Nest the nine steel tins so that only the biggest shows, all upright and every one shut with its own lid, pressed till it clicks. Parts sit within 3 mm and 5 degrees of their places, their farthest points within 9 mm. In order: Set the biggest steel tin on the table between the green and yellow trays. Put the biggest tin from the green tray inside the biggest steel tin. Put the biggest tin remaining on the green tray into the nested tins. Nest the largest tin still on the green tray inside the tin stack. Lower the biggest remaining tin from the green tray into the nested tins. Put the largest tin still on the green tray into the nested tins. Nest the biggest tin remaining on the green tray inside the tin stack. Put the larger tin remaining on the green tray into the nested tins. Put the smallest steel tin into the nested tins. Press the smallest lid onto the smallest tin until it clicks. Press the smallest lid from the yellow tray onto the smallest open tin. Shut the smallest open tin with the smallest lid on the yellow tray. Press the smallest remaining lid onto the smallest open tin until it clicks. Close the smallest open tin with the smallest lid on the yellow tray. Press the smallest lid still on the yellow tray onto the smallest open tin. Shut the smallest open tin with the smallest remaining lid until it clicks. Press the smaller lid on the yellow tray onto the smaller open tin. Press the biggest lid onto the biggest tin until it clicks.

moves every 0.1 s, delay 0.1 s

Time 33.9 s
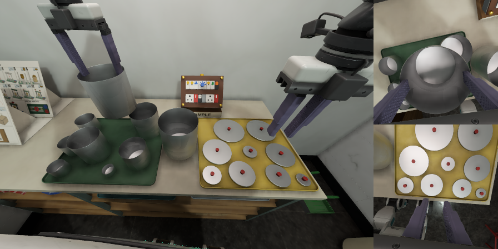C546 R557564301500600500599500490032e617509257 L432549352500600500600500490115e400498287 E506546

L550496486e518491505
L550496486e520491505
L549498486e523492506
L549499486e525493506
L550499486e527493506
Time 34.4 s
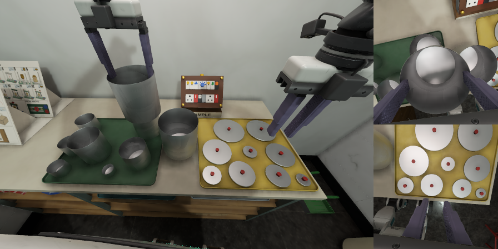C546 R557564301500600500599500490032e617509257 L457547345499600500600501490115e409494289 E506546

L550499486e528493506
L547500487e529495505
L544500488e529496504
L534500491e523498503
L522500493e516498501
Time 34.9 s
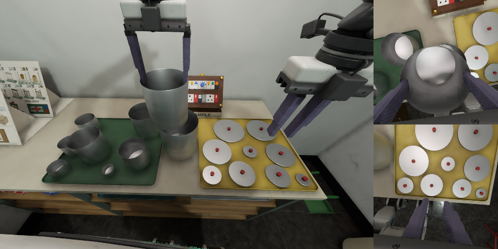C546 R557564301500600500599500490032e617509257 L483547338500600500600501490115e425491292 E506546

L510499497e507499500
hold
L500499500
hold
hold
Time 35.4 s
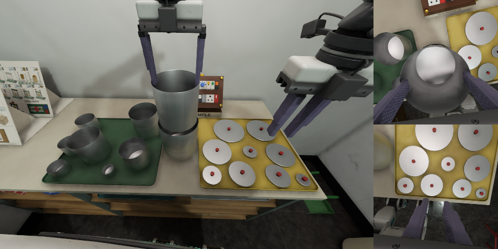C546 R557564301500600500599500490032e617509257 L490548336500600500600500490115e430490292 E506546

L500510500
L499522499
L499534499
L500543500e494512508
L500548500e495514508
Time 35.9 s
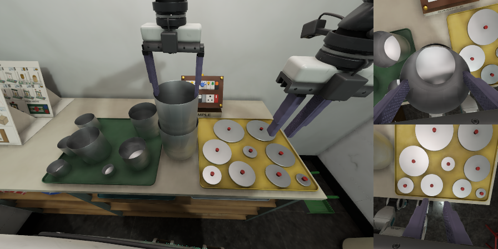C546 R557564301500600500599500490032e617509257 L490562336500600500600500490115e426495295 E506546

L500548500e496516509
L500548500e498517510
L500546499e500517510
L499538499e501515508
L500527500e501511506
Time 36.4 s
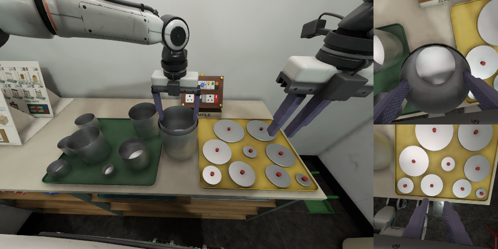C546 R557564301500600500599500490032e617509257 L490586336500600500600500490115e425502299 E506546

L500516500e501507504
L500508499499500500490e501504502
L500504500500500500490
L500503500500500500490
L500503500500500500490
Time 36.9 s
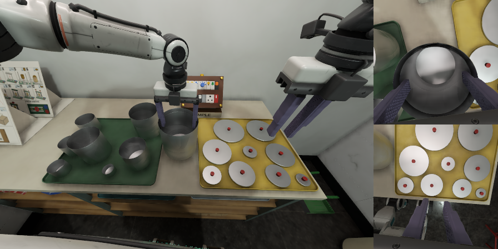C546 R557564301500600500599500490032e617509257 L490593336500600500600500490105e426506301 E506546

L500501500500500500480
hold
hold
hold
hold
L499490501
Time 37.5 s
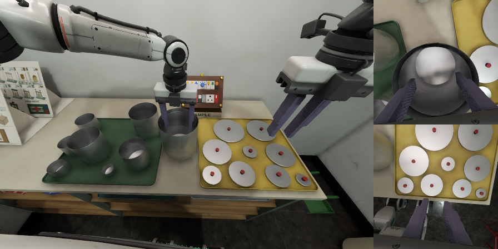C546 R557564301500600500599500490032e617509257 L490593336500600500600500490085e426506301 E506546

L497480502
L493471504
L487469507
L478479513e488493494
L470491518e485499496
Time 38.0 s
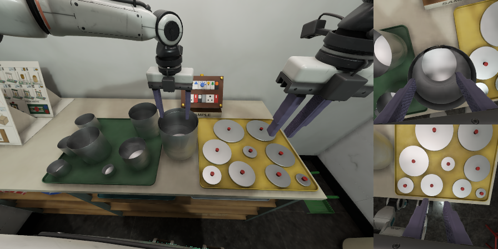C546 R557564301500600500599500490032e617509257 L483580339500600500600500490085e421502298 E506546

L462499522e481505497
L456504525e479509498
L455507526e480511499
L455508526e484511500
L458513525e487513501
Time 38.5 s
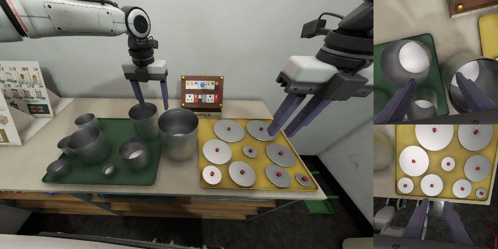C546 R557564301500600500599500490032e617509257 L463581351501600500600499490085e412505297 E506546

L463516523e490514502
L473517516
L484515509
L494509504
hold
